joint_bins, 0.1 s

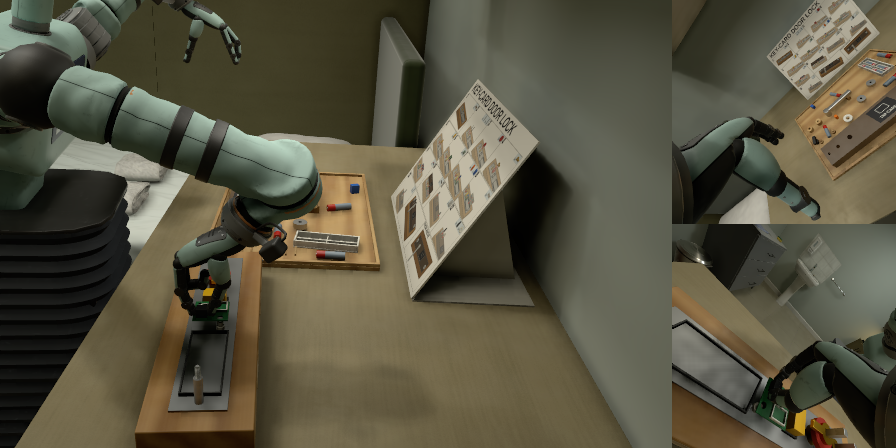R joints 104 90 -113 73 -112 137 -46, 407 -532 897, -2 2 -100, -98 17 3, 2, tips 13 28 104, 15 49 105, 5 37 56. L joints 138 78 -82 139 126 -101 123, 384 130 1084, 0 0 -100, -100 0 0, 81, tips 13 10 103, 18 -89 104, 3 -90 105. Torso joints 168. Base. Camera 474 -1218 1327, 13 90 -41, 99 -12 5

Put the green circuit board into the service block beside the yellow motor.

128 128 128 128 128 128 128 0 128 128 128 128 128 128 128 128 128 128 128 128 128 128 128 128 255 128 128 128 128 128 128 128 128 128 128 128 128 128
